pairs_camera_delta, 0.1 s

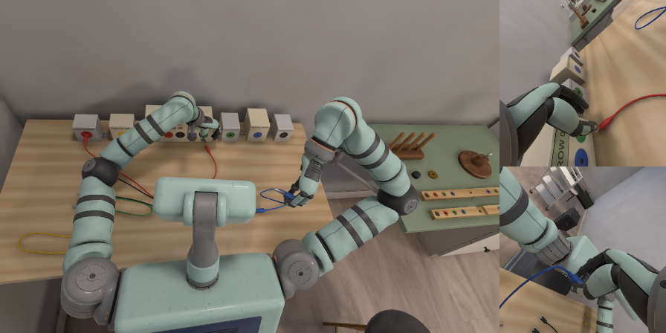R 96 69 646, -43 47 78, -18 79 -58, 9, tips 13 28 104, 18 50 105, 4 50 105. L -144 -99 994, -18 55 82, -84 34 -42, 26, tips 13 -20 105, 18 -59 105, 4 -59 105. Base. Camera 1653, 19 -55 -81

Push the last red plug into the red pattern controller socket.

R: position x=+0 y=+0 z=+0 rotation rx=+0.0 ry=+0.1 rz=-0.1 grip=-9 thumb thumb_x=+1 thumb_y=+22 thumb_z=-9 index index_x=-1 index_y=-14 index_z=-6 middle middle_x=+0 middle_y=-9 middle_z=-4 | L: position x=-6 y=+14 z=+20 rotation rx=-0.5 ry=-0.3 rz=+0.7 thumb thumb_x=+0 thumb_y=+0 thumb_z=+0 index index_x=+0 index_y=+0 index_z=+0 middle middle_x=+0 middle_y=-1 middle_z=+0 | base forward=+0 left=+0 turn_left=+0.0
